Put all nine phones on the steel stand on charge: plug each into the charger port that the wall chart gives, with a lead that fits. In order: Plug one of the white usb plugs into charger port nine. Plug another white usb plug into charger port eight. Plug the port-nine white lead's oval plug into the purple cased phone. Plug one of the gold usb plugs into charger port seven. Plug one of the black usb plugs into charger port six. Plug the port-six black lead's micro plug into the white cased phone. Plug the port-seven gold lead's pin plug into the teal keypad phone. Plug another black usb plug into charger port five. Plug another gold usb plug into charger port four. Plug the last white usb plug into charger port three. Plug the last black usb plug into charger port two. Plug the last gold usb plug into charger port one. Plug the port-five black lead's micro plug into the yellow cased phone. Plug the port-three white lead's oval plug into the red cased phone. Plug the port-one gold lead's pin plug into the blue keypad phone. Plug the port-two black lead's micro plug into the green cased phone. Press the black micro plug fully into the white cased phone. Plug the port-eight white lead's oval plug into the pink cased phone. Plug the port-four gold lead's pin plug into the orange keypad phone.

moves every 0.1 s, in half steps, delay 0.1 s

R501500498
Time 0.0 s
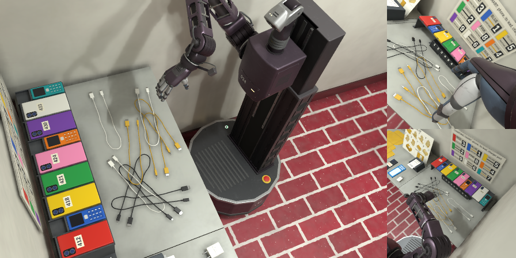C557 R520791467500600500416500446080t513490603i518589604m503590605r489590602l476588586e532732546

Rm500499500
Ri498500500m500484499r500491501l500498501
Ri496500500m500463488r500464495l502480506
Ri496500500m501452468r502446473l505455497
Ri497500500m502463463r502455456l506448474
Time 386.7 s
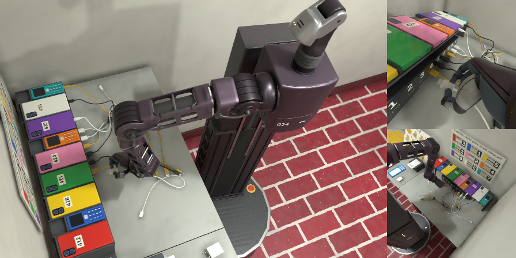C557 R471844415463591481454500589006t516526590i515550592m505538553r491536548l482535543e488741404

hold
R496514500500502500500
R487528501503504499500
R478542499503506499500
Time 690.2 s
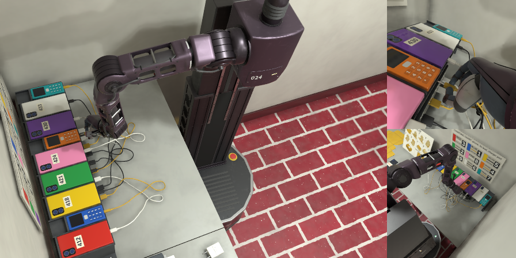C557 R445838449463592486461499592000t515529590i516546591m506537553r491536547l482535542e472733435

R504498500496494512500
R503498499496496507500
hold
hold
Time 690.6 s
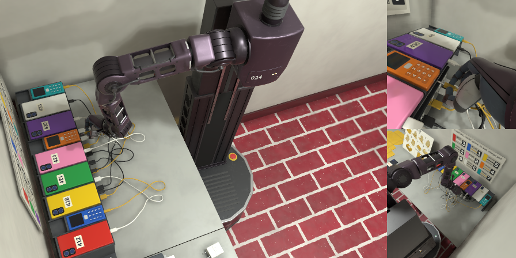C557 R445838449457589482459498591000t515529590i516546591m506537553r491536547l482535542e472735436

R501498498
R497498496501500498500
R496498495
R493500496501500498500
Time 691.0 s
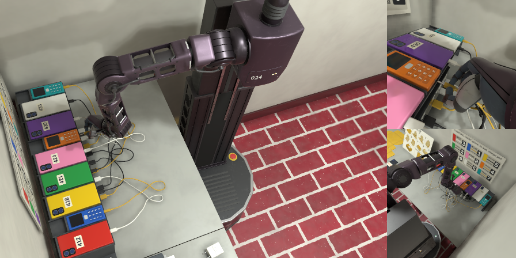C557 R444838449458589483458498591000t515529590i516546591m506537553r491536547l482535542e472735436

R495498497
R495498497
R497498496
R497500496
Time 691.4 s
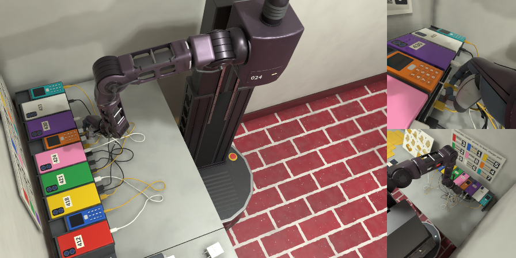C557 R443838448458589483459498591000t515529590i516546591m506537553r491536547l482535542e472735436

hold
hold
hold
R496498498t501508496i502493496
R493498496
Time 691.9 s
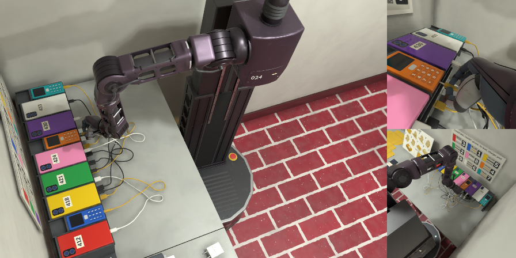C557 R442838448458589483459498591000t515530590i516546591m506537553r491536547l482535542e472735436

R491498495t501510495i502491495
R490498493t502511495i501489494
R490498493500498500500t502513494i500488492
R489498492t503514492i501486490
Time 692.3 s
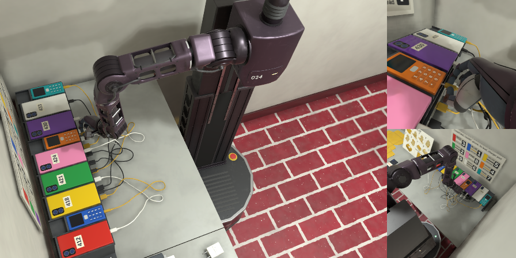C557 R441838448458589483459498591000t514530590i518546592m506537553r491536547l482535542e472735436

R490500493t504516491i503485489
R490500493t504518489i503483487
R490500493
R490498493
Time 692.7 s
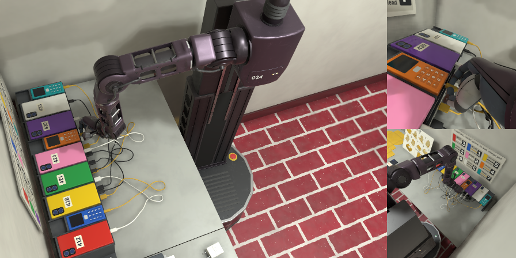C557 R440838447459589483458498591000t514530590i516547592m506537553r491536547l482535542e472735436

hold
hold
R501498498t503514492i502487491
R504498500t501505498i501495498
